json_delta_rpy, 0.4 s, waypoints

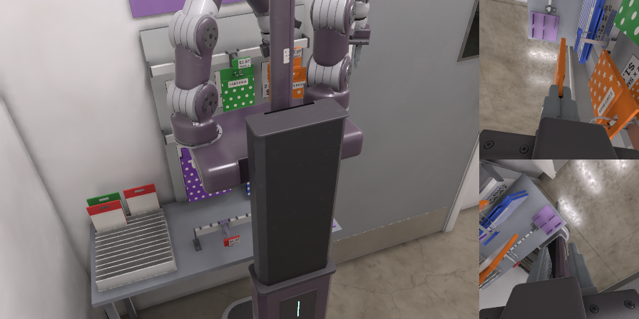R 244 -376 622, 0 -1 -100, -50 -87 0, 26. L 287 -149 616, 0 -23 -97, 100 -2 0, 4. Base. Camera -819 320 1184, 76 -21 -61, -31 -95 -6

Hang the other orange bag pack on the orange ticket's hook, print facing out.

{"right": {"position": {"x": 0.4, "y": 1.0, "z": 0.2}}, "left": {"position": {"x": 9.1, "y": -9.7, "z": 9.0}, "rotation": {"roll": -0.8, "pitch": 0.1, "yaw": 2.7}, "grip": 0.00}, "base": {"forward": 0.0, "left": -0.1, "turn_left": 0.0}}
